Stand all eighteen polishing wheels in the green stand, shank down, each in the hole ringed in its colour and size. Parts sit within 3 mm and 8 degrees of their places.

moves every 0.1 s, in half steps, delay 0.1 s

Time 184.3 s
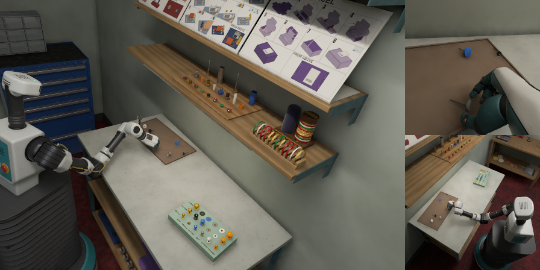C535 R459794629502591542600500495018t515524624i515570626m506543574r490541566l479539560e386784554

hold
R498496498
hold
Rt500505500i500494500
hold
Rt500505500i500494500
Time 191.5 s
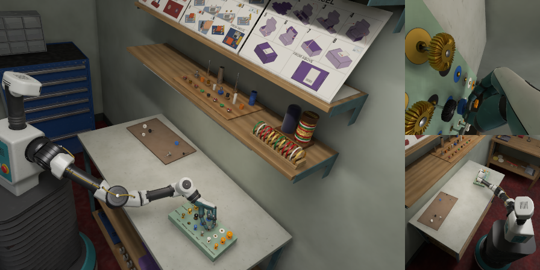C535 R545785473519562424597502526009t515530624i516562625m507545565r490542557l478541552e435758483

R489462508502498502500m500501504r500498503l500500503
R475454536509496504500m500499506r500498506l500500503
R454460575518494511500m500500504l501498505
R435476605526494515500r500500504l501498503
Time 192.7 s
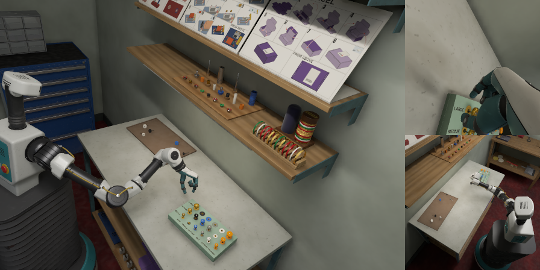C535 R515777526508590458591511540018t515524624i515570625m506544573r490540566l479539559e434762489

R432498620528492517500
R433498622528492517500
R433498622528492517500
R432498620530492516500
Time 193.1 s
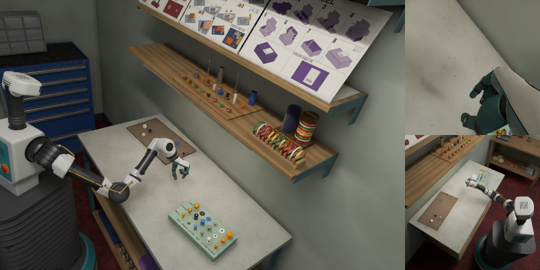C535 R502778551499597476587512547018t515524624i515570625m506544574r490540566l479539559e431769504

R432500618530492516500
R432500620530492516500
R430502620530492516500
R431502622528492517500
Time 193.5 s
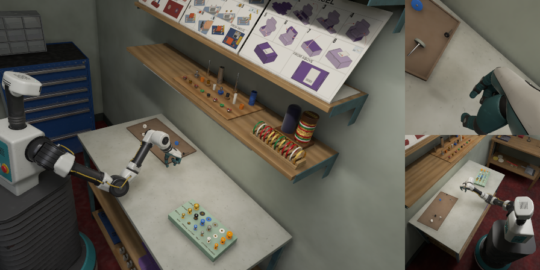C535 R489779575489599495583512554018t515524624i515570625m506544574r490540566l479539559e426773519

R432504620528492517500
R432502620529492514500
R432504620529492514500
R432504620530492516500
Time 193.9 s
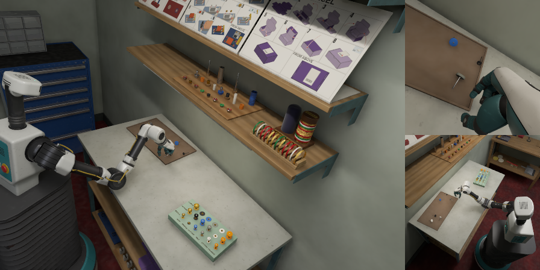C535 R475780599478597513579510561018t515524624i515570625m506544574r490540566l479539559e418776533

R432506620530492516500
R432508620530492516500
R432508620529492514500
R433510622530492516500
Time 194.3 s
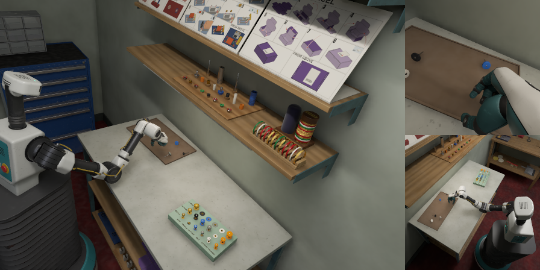C535 R464781621468591527575507566018t515524624i515570625m506544574r490540566l479539559e412777542

R432510620529492514500
R441512604525494513500
R455512579520496510500
R475508546511498506500
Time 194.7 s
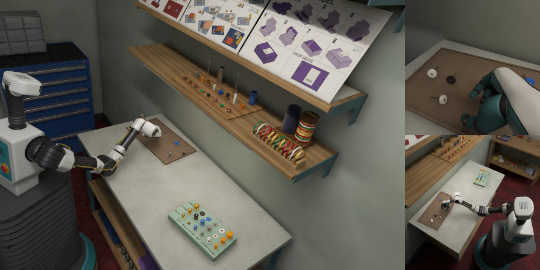C535 R451784645457580541570502571018t515524624i515570625m506544574r490540566l479539559e403775552

R487504519
R495496503502500500500
hold
R498496498
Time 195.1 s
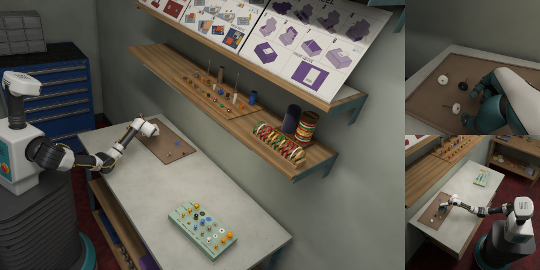C535 R447785651454577545570500572018t515524624i515570625m506544574r490540566l479539559e401774554

hold
hold
R500498498
hold
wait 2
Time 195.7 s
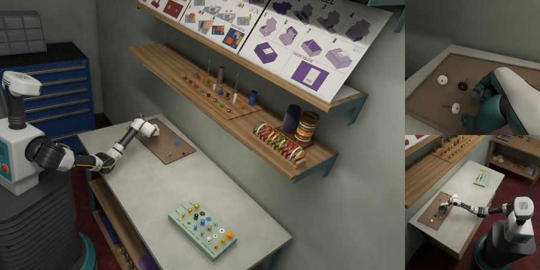C535 R448785651454577545570500572018t515524624i515570625m506544574r490540566l479539559e401774554

R484506513
R471516526500502500500
R462530534
R467536529
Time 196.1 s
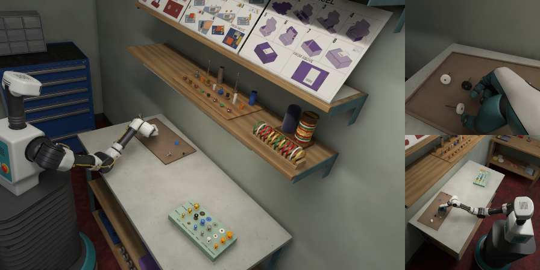C535 R444789655454577545570500571018t515524624i515570625m506544574r490540566l479539559e398774557

R479532517
R491520506
R498508498
hold
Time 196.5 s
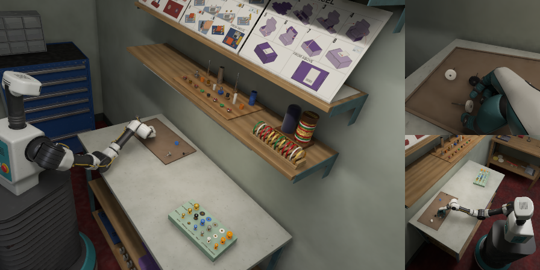C535 R441794657454577545570500571018t515524624i515570625m506544574r490540566l479539559e396775557

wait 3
Rt500505500i500496500
hold
Ri500496500
Rt500504500i500495500
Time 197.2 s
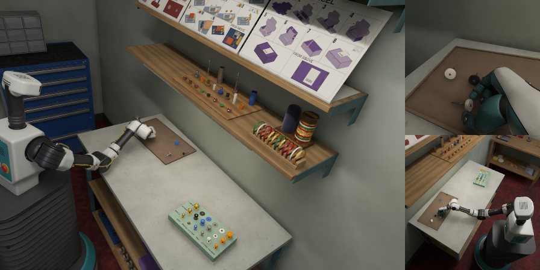C535 R441794657454577545570500571013t515527624i515567625m506544574r490540566l479539559e396775557

Rt500504500
Ri500495500
Rt500502499i500497499
Rt501506498i501493498m500500497r500501498l500500498
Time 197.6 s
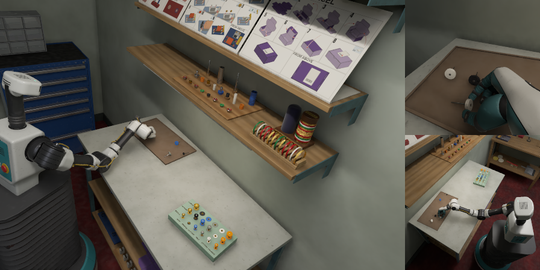C535 R442794657454577545570500571008t515530625i515563626m506544574r490540566l479539559e396775557

R498494498i501494498r500500497
R503478493497500496500t501507498i501494498m500500497l501500497
R514460481494500493500m500500497r500500497
R542450453486498482500m500500497r500500497l501501498
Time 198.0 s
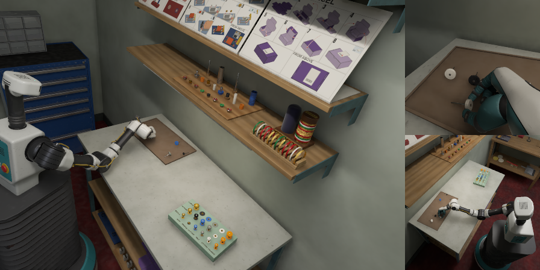C535 R442792656455578544570500571007t515531624i515562625m506544571r490540563l479539556e396775557

R566454423478496474500t500506499m500500497l500500498
R581458408473494467500m500500497r500500497l500500498
R585464405472494465500
R585468405470492463500m500500497r500501498l500501498
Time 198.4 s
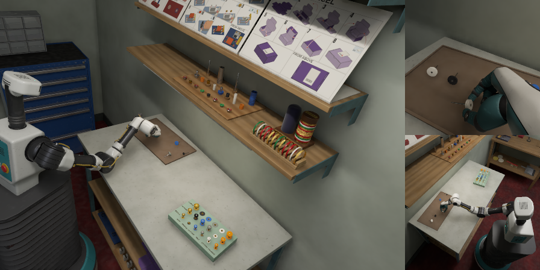C535 R456785642469590532568497573006t515532624i516561625m507544567r490540560l479540554e404773553

R585474403471492465500
R585476403471494465500
R583478406471494465500t501505499r500502499
R583476406470494463500
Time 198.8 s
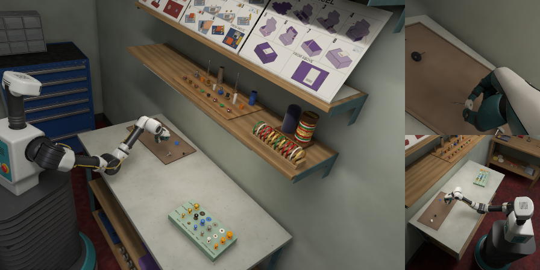C535 R472781625488598515564496576006t515532624i516561625m507544565r490541558l478541552e411771549

R585478403470494463500
R585482403472494463500
R585484403472494463500
R585484403471494465500
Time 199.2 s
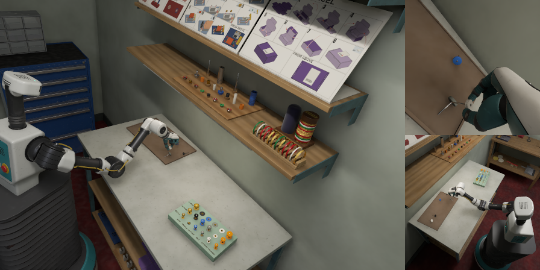C535 R492778603515599493560496580006t515532624i516561625m507544565r490542558l478541552e419769540

R583486404471494465500
R585488403470494463500
R579488407472494465500
R566490423478496472500
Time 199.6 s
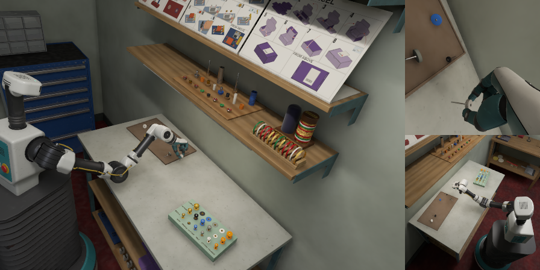C535 R510775583539589476556499583006t515532624i516561625m507544565r490542558l478541552e425769531

R546494444483496479500
R523496471491498487500
R506496489
R498494498500500498500
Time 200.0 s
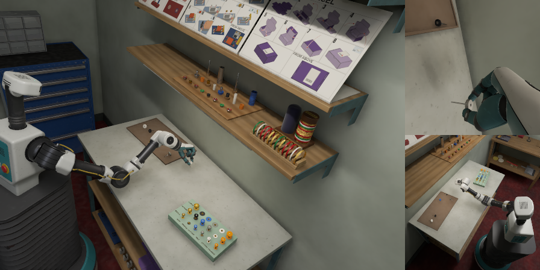C535 R519774573550581469554500584006t515532624i516561625m507544565r490542558l478541552e427770526

hold
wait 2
B500500499
B502497492
B505492479
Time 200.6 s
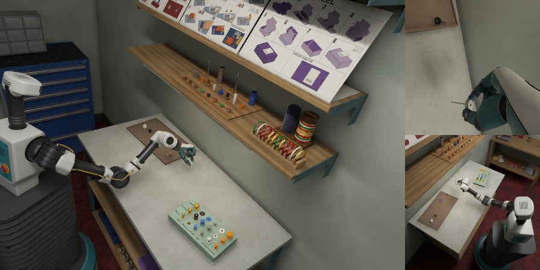C535 R519774573550581468554500584006t515532624i516561625m507544565r490542558l478541552e427770525

B508487464
B510482451
B512477439
B513474432
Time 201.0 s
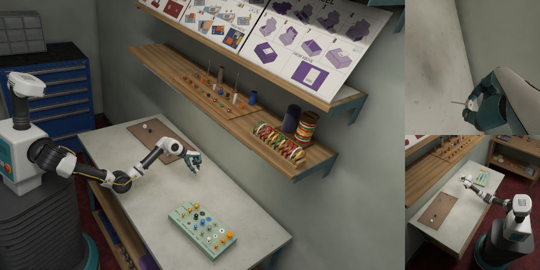C535 R532774549546581462563500577006t515532624i516561625m507544565r490542558l478541552e436770510

B514472427
B514473427
B514474430
B513476436
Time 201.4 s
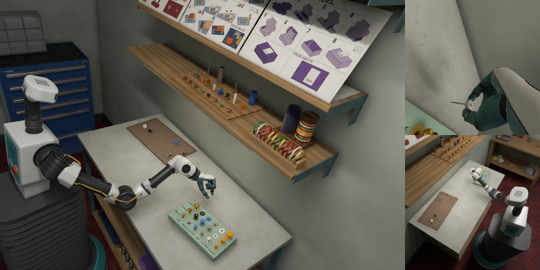C535 R546775507538581455576500564006t515532624i516561625m507544565r490542558l478541552e443770490

B510480447
B508485459
B505491473
B502496488
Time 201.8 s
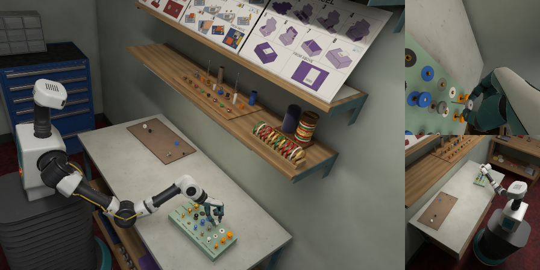C535 R551774467530581449586500550006t515532624i516561625m507544565r490542558l478541552e447770467

hold
hold
hold
hold
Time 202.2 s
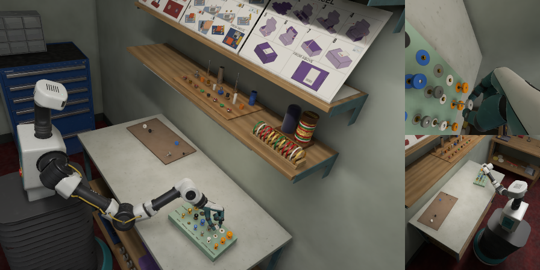C535 R551774465529581449587500549006t515532624i516561625m507544565r490542558l478541552e447770466

hold
R498496500
hold
hold
R496498501
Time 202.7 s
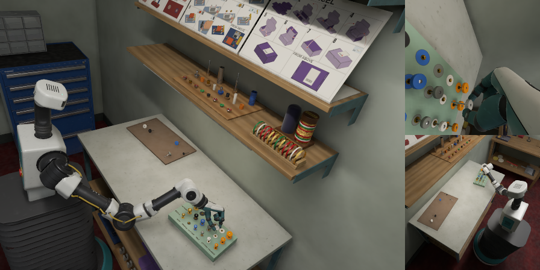C535 R551774465529581449587500549006t515532624i516561625m507544565r490542558l478541552e447770466

R498502500
R498506502
R498508502
R496510503
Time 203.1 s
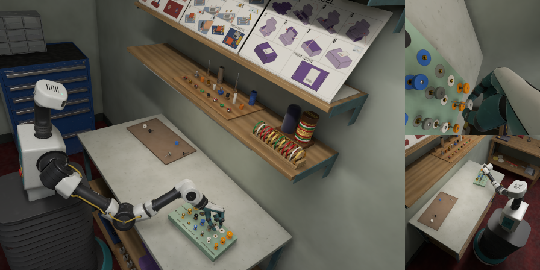C535 R551776465529581449587500549006t515532624i516561625m507544565r490542558l478541552e447770467

R496510503
R499510504
R498506502t501506498i500496499
R498504502
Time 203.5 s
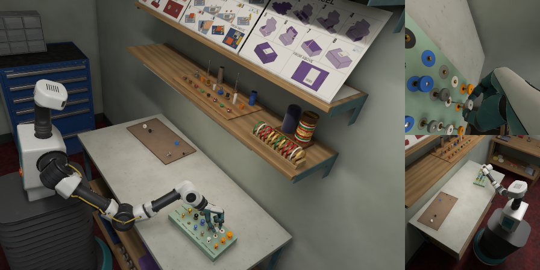C535 R552779465529581449587500549006t515532624i515561625m507544565r490542558l478541552e446771467

R496504501
R496504501
R496504501
R498502500
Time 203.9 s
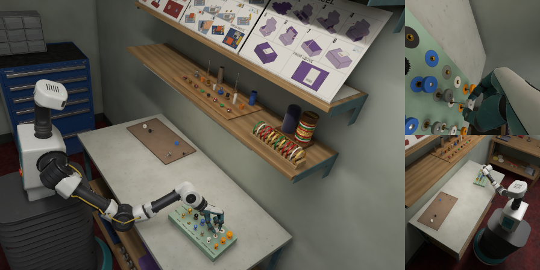C535 R551780465529581449587500549005t516533624i515562625m507544565r490542558l478541552e446772467

R498504500
R498506500
R496508501
R496508501
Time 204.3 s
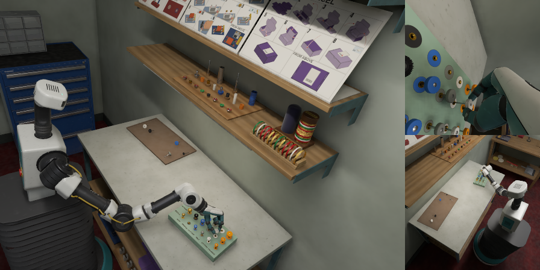C535 R552782465529581449587500549005t516533624i515562625m507544565r490542558l478541552e445772467

R496508501
R498508500
R498508500
R498504500
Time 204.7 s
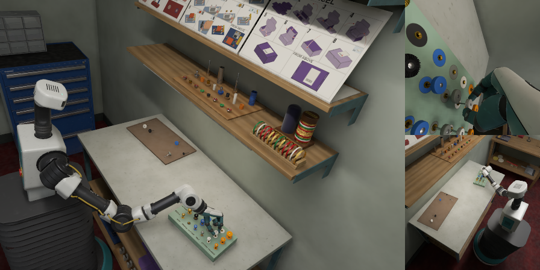C535 R552784465529581449587500549005t516533624i515562625m507544565r490542558l478541552e445773466

R496500501
hold
hold
hold
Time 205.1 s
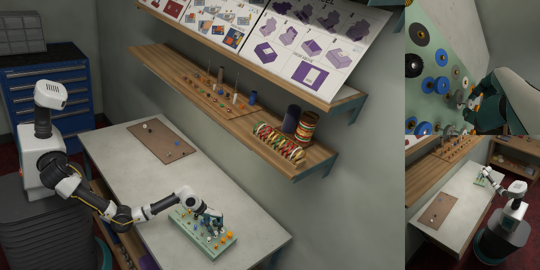C535 R552785465529581449587500549005t516533624i515562625m507544565r490542558l478541552e444774466

hold
hold
R496494501
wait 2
Rt500504499i501494499
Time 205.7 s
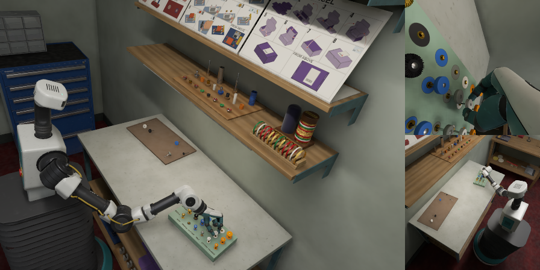C535 R551785465529581449587500549005t516533624i515562625m507544565r490542558l478541552e444774466

R498494500t500502500i500497500
Rt500499500i500501500
R498492500t500498500i500503500
R496488501t500496500i500504500
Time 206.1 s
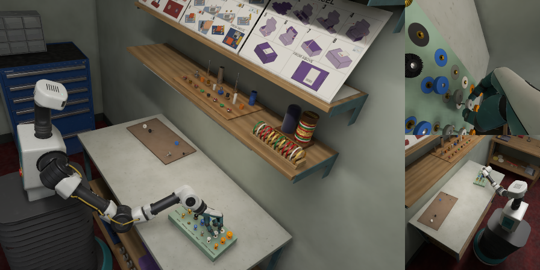C535 R552785465529581449587500549008t515531624i515564625m507544564r490542558l478541552e444773466

R493474507500498498500t500491500i500508500m500500502r500500502l500500502
R488462523500492498500i500507500m500499505r500498503l500499504
R475464560500478498500t500494500m500500504r500499503l500499503
R461476600500464498500i500502500m500500506
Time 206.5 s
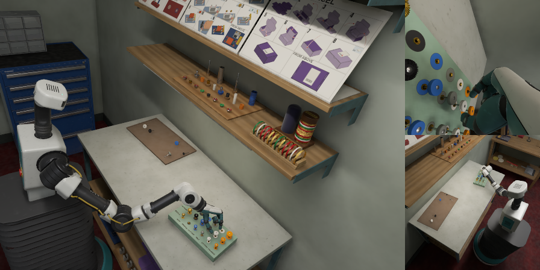C535 R550779470533580450584499554020t515523624i515571625m507544569r490541560l478540555e444774467

R450488624500454498500m500500505r500500502l500500502
R446494629500452498500
R448498627500452500500m500500502r500500502
R450498626500452500500r500500502l501500502
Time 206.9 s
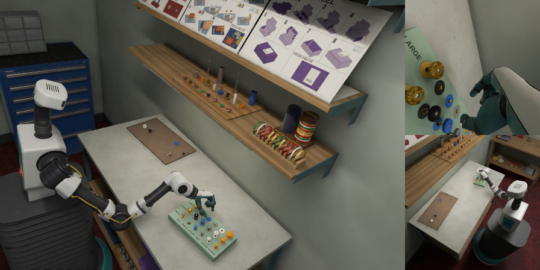C535 R541778495548579463563498578021t515522624i515572625m507543573r490541563l478540557e440780475

R450498626500452498500r500500502
R452500626500454498500r500500502
R452500624500454498500l500499501
R452500626502452498500r500499501
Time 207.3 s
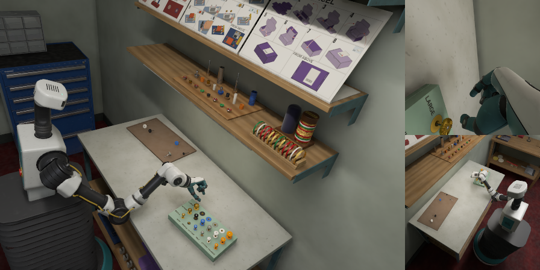C535 R532779520558578479536499593021t515522624i515572625m507543574r490541565l479539559e435783487

R452500626502452498500r500499501
R452502624500452500500
R452502626500452500500
R452500626500452498500
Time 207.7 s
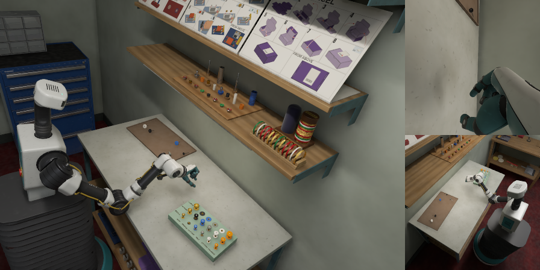C535 R523780545563578499504498600021t515522624i515572625m507543574r490540566l478539560e432782500

R452502626500454498500
R454502626500454498500
R454504624502452498500
R457504619502454498500
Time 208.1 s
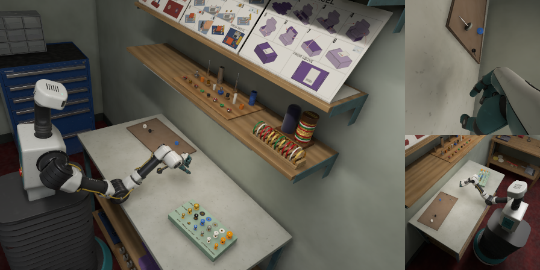C535 R514781571561577519472499596021t515522624i515572625m507543574r490540566l478539560e429777513

R464502597500464498500
R471502571500474498500
R483500538502484500500
hold
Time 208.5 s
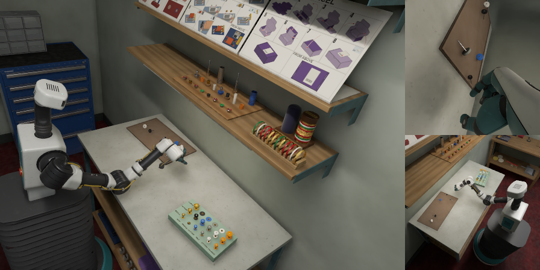C535 R509782587557576530454499589021t515522624i515572625m507543574r490540566l478539560e429772520

hold
hold
hold
hold
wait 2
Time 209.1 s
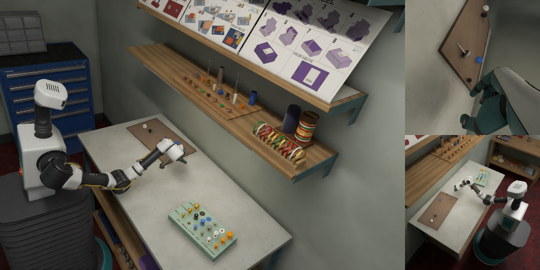C535 R509782587556576531453499588021t515522624i515572625m507543574r490540566l478539560e429772520

R498498500
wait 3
B500502504
B501508516
B502517532
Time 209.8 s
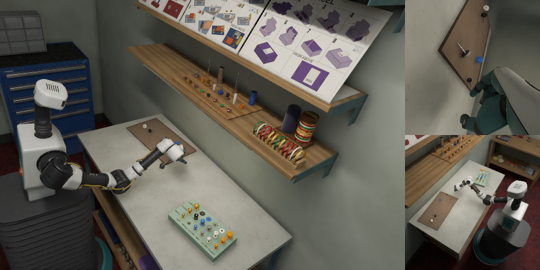C535 R508782588556576532452498588021t515522624i515572625m507543574r490540566l478539560e428772523

B503525547
B503532559
B503536567
B503538570
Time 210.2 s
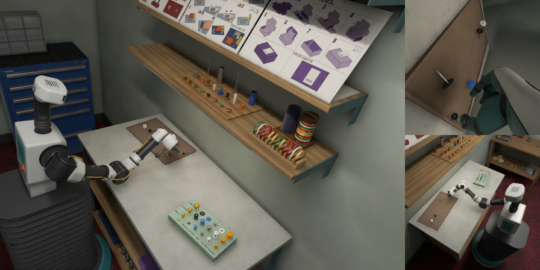C535 R489782622551576540440499580021t515522624i515572625m507543574r490540566l478539560e419772548

B503536568
B503531560
B503526550
B502518535
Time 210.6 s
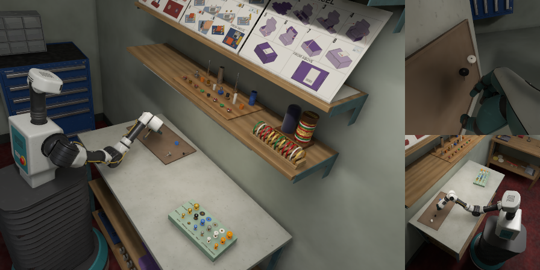C535 R458782660543576548426499567021t515522624i515572625m507543574r490540566l478539560e405772572

R501496496500500500500 B501509518
hold
hold
hold
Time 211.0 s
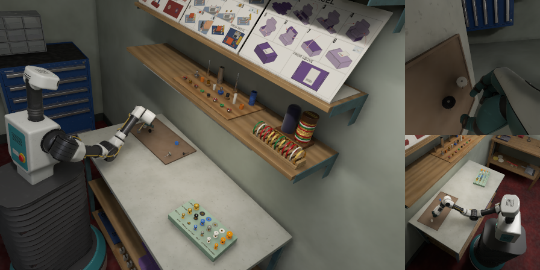C535 R449782669540576550423499564021t515522624i515572625m507544574r490540566l478539560e402772576

hold
hold
hold
hold
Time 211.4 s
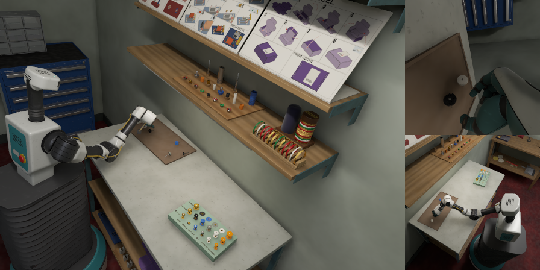C535 R450782668540577550423499564021t515522624i515572625m507544574r490540566l478539560e402772576

hold
R496516501
R492534502500500498500
R490548502498500498500
R494544501
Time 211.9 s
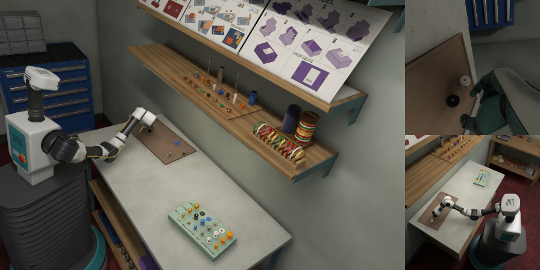C535 R449787668541576550423499564021t515522624i515572625m507544574r490540566l478539560e400774575

R496534501
R498522498
hold
hold
